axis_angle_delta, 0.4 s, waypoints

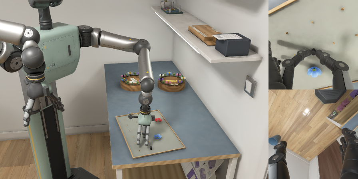R 420 -326 393, 0 0 -100, 0 100 0, 126, tips 0 -75 145, 23 74 147, 0 74 147, -23 74 147. L 534 213 30, -1 0 -100, -46 89 0, 7, tips 0 14 144, 23 -97 134, 0 -11 146, -23 -94 136. Base. Camera 1249 -820 944, -54 71 -45, 80 60 -1

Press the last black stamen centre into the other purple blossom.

right position: 0.0 0.0 0.0; rotation: -0.35 -0.88 0.33 0.1
left position: -0.9 0.9 2.4; rotation: 0.10 -0.05 0.99 0.2; gripper: 0.0; thumb: 0.0 -0.8 -0.3; index: 0.0 0.8 0.6; middle: 0.0 1.2 -0.5; ring: 0.0 1.0 0.6
base: 0.0 0.0 0.0
